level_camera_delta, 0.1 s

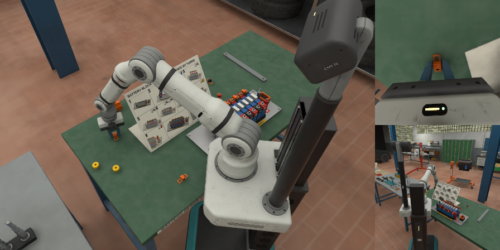R -361 1101 877, 0 100 0, 94 1 35, 25. Base. Camera 1117, -1 76 65, 100 1 0

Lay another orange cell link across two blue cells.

R500500500500500500485 B500500500
